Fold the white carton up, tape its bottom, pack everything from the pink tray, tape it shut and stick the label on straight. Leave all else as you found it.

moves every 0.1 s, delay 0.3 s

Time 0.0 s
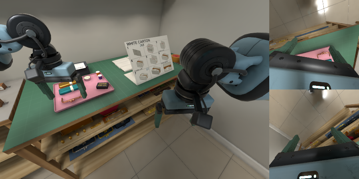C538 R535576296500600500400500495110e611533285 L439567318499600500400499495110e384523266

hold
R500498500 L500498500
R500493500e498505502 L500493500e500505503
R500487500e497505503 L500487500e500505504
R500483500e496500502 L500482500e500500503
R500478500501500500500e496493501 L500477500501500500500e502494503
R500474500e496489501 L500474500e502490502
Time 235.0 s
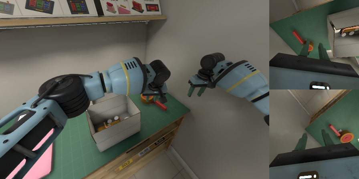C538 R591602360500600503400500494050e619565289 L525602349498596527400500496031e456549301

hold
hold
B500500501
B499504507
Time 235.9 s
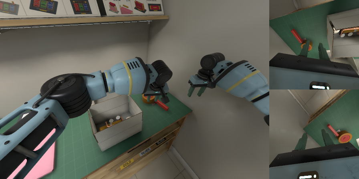C539 R591603360499600503400500494050e618565288 L525602350498596527400500495031e456548300

B487532563
R500500500 B487531563
B487529559
B488526552
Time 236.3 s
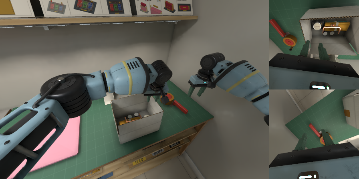C538 R591602360500600503400500494050e619565289 L526602350499596528400500495031e457548300

B491521543
B494515531
B497508517
hold
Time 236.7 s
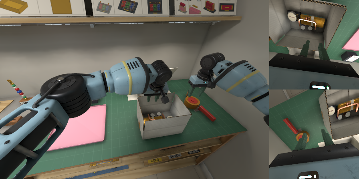C538 R592602360500600503400500494050e619565289 L526602350499596528400500495031e458548300

hold
hold
hold
hold
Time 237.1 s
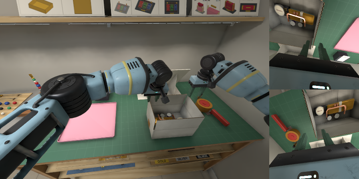C538 R592602360500600503400500494050e619565289 L526602350499596528400500495031e458548300

hold
hold
hold
hold
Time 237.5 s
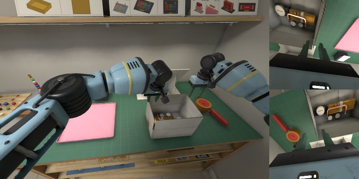C538 R591602361500600503400500494050e619565289 L526602350499596528400500495031e458548300

Le500512500
Le501521500
Le502522499
Le503520498
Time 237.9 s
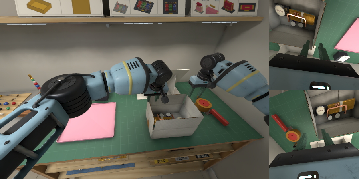C538 R591602361500600503400500494050e619565289 L526602350499596528400500495031e458548300

Le504520497
L499501500e503517498
Le502509499
hold
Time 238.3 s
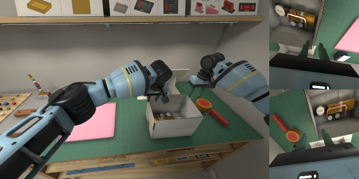C538 R591602361500600503400500494050e619565289 L526602350499596527400500495031e458557300

hold
hold
R499507499 L498508500500499500500
R497516498500499500500 L497517499
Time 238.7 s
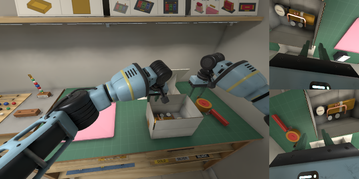C538 R591602361500600503400500494050e619565289 L526602350499596528400500495031e459562299

R494529497 L497530499500499500500
R492535497500499500500 L500536500500499499500
R485525497 L508525500500499496500
R478508498 L516508501501499491500
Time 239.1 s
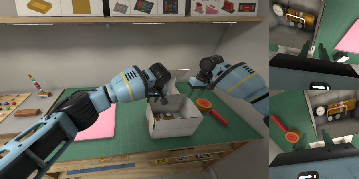C538 R591606360500600503400500494050e619567288 L525605349498596528400500494031e458564299

R477502498 L519500501501500486500
R480503498 L518502501501500483500
R482505498 L518503502502500481500
R483507498 L517505502502500480500e483518498
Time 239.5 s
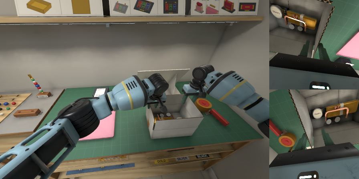C538 R586616359500600503400500493050e617572288 L527615349502596528400505493031e458570297

R484508499 L515508502501500480500
R484510499 L514510502501500481500
R485512499 L512512502502500481500
R486513499 L510513501502500481500
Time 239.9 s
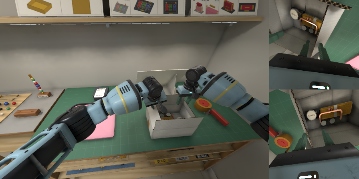C538 R577618359500600504400501493051e614573290 L536617350530591530406533493032e453577297

R488514499 L507513501502500481500
R489515499 L505514501501500481500
R491516500 L502515502501499481500
R492517500500500501506 L500516501501499483500
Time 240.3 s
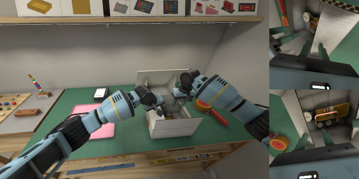C538 R571622358501600503400501493051e611576291 L541621351555578532419559494031e446588293

R492518500e497505500 L499518501501500489500
R493518499500500500524 L498518501
R490513499 L498513501500500499500
R490506499500500500529 L498507501
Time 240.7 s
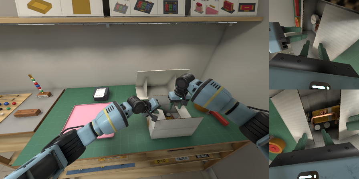C538 R568628358500600503400501493050e609579292 L543625351572561533437578495031e441600286

R487503499
R488502500500500501518
R488505499
R487508499
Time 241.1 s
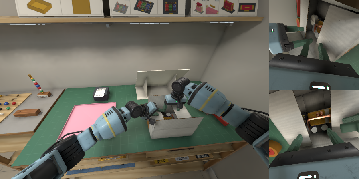C538 R563633357500600504400501492092e607581292 L543630350577554533444583496031e441603284

R488510499
R490509498 L506498499501501500503
R491508498 L503491499501501500503e498495504
L497483498
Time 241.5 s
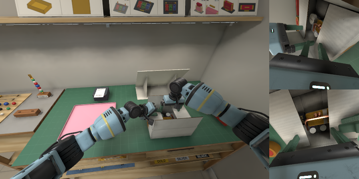C538 R561634358501600504400501493108e605582293 L541632351576555534443582495028e439603284

L488469497502502499500
R495507498 L480460495504502500504
L478470490507503506500
L483478484511504509500
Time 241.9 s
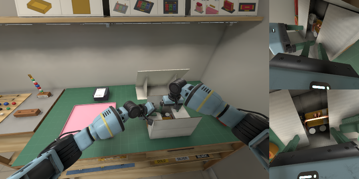C538 R559635357498600504400499493108e605582293 L539630350575556534442581494028e437602284

L488484481513505511500
L490487481513505511504
L491487482514505511500
L492488482514505511500
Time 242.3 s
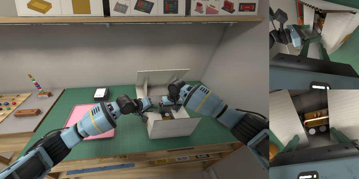C538 R558636357500600504400500493110e604583293 L532617347574557536438578503032e427599285

L492488482513505511500e490489504
L492488481513505511503e491488505
L491488482513504511500
L493490482513504511506
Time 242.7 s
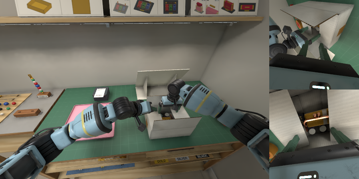C538 R558636357500600504400500493110e604583293 L527611337566560544426562526036e421597286

L496491482513505511500
L500495481513505511511
L507501480513505511500
L512506480513504511513
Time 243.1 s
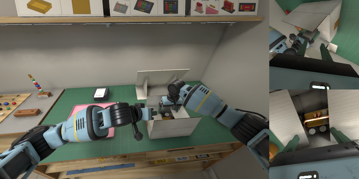C538 R558636357500600504400500493110e604583293 L523605329559561553419542542045e418593288

L516508480514504511500
L518509479514505511513e525499506
L518510479513505511500e526498505
L518510479513504511513e528500503
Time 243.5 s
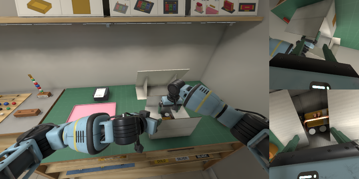C538 R558636357500600504400500493110e604583293 L526605320553559561418518554069e422592289

L519511479513504511500e530501502
L519512480513505511508
L521514487511504510500
L522516496509503508500
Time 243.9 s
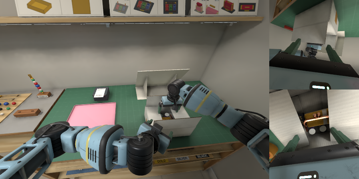C538 R558636357500600504400500493110e604583293 L533609311548553569421492561095e433592291

L518515504505502504500
L511512508
L505507506
hold
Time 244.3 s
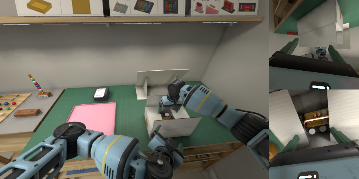C538 R558636357500600504400500493110e604583293 L543615305545548576428470562103e446592291

L500500500500500500500
hold
L499500501
L497499507e497495503
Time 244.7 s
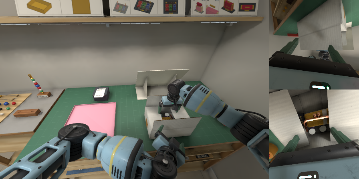C538 R558636357500600504400500493110e604583293 L546619308545547576428468562103e448593290

L495499513500499500500e493493504
L495501518e492495503
L496501521e492496503
L496503521e493496503
L497504521e494497503
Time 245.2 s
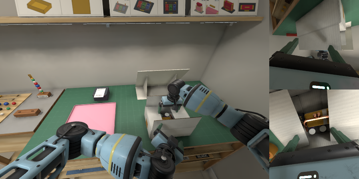C538 R558636357500600504400500493110e604583293 L545618310545547576428468562103e447592291

L498507521e495498502
L499510520e495499501
L499513519e496500500
R501502499499500500500 L499516518
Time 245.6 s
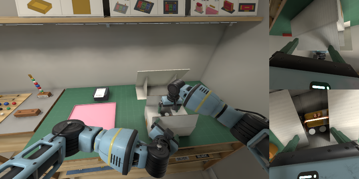C538 R558636357500600504400500493110e604583293 L543619319544547577428468561103e444590293

R501495499 L499518515
R501486499 L500520512
R501471498 L500521509
R501459498 L500522507
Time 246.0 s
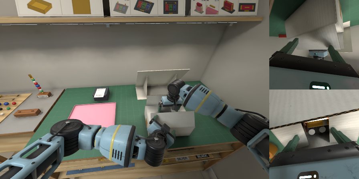C538 R558636357500600504400500493110e604583293 L543623327544546577428467561103e443590293

R503451504500499500500 L500521504
R505451511e498474510 L500519502e501505497
R506457523 L500514501
R506465533 L500509500
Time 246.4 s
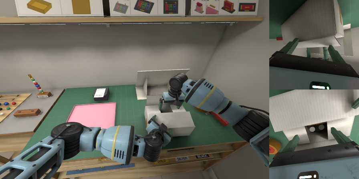C538 R558624356500600504400500493110e605578294 L542631331544546577428467561103e442593291

R503480538
R499494541
R498510534
R498529519
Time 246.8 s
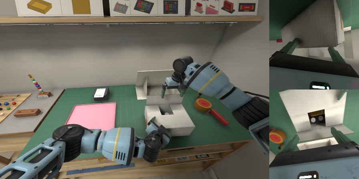C538 R560605366499600503400500492110e601567300 L543635332544546577428467561103e443594290

R500535504
R502522492
R502507486
R502503483
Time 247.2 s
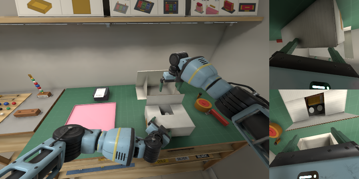C538 R560609379499600503400500492110e588564306 L543635332544546577428466561103e443594290

R502503483
R502504483e517504492
R501506482
R501508482
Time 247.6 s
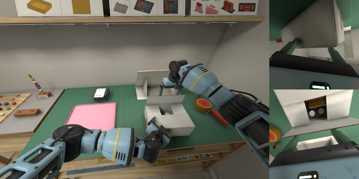C538 R560614373500600504400500492110e594570302 L543635332544546577428466561103e443594290

R502510483
R502512484
R502513485
R501515486
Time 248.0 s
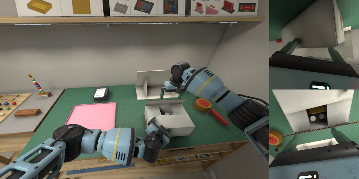C538 R561616367499600505400500493110e601572299 L543635332544546577428466561103e443594290

R501516488
R501517490
R501518491
R501519493
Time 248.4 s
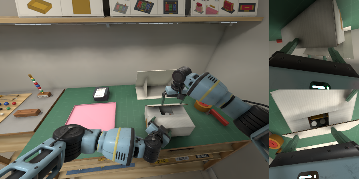C538 R561620360499600504400499493110e605576295 L543635332544546577428466561103e443594290

R501519494
R501519496
R501517497
R501512498
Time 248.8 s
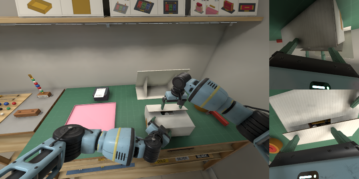C538 R562627357499600504400499492110e607579293 L543635332544546577428466561103e443594290

R500507499
hold
hold
L500504500496499497500
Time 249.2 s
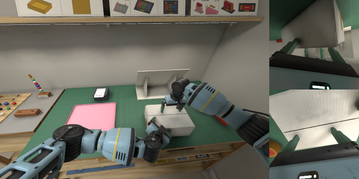C538 R562632356499600504400500492110e608581291 L543635332544546577428466561103e443594290

L500502500495498495500
L500498500493497492500
L500494501491495489500
L500491502491494487500
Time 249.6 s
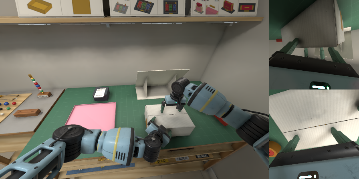C538 R562633356499600504400500492110e608581291 L543635332545546577427469561104e443595290

L501490503492493486497
L500492504493494488500e497503498
L498495507494496491493e496500500
L495498511
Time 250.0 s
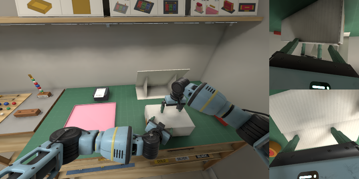C538 R562633356499600504400500492110e608581291 L543631332547547575420487558103e441596289

L493501513498499498495
L492502515
L493502514499500500495
L493502514
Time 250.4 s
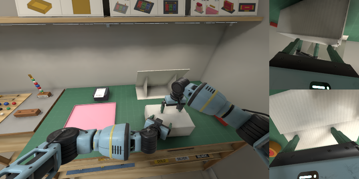C538 R562633356499600504400500492110e608581291 L541629336548547574416499555090e439597289

L492502515500500500495
L492502515
L492502515499500500495e495494504
L492503515e496494504
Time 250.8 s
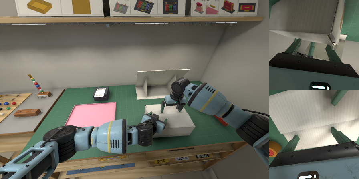C538 R562633356499600504400500492110e608581291 L538629343548547574416499555080e436595289

L494505513500500500500e497497502
L496507508
L498510502
L499509500
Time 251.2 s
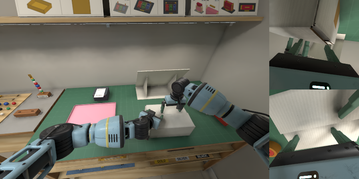C538 R562632355499600504400500492110e608581291 L535629349549547574416500555075e434593290

L500508500
hold
hold
hold
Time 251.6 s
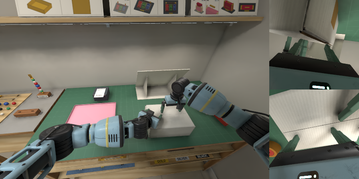C538 R562633356499600504400500492110e608581291 L534631350549546574416500555075e434594290

R502497500
R505488500499500500494
R513474501502499500500
R523467499504499501483e522483491
R536477497507499502500e533485480
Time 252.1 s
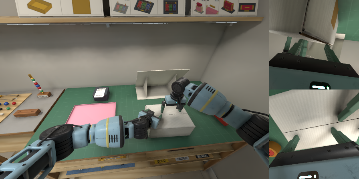C538 R562632355500600504400500492110e608581291 L534631350549545575417499555075e434594290

R546490496510498502484
R551498495511498503500
R552498496511498503496
R551500496511498502500
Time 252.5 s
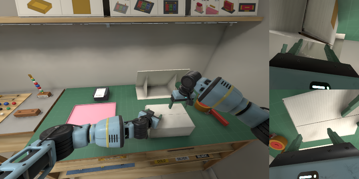C538 R572621355498599511400499491087e618576287 L534631350549545575416499555075e434594290

R551502497511498502500
R552504497510499502500
R552504497509499502500
R552504497510498502500
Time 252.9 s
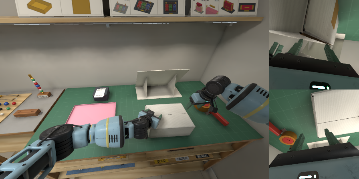C538 R595620352494596527401498487070e634572269 L534631350549545575417499555075e434594290

R552505497510498502500
R551507498511499502500
R550509498513499502500
R546514498515498503500
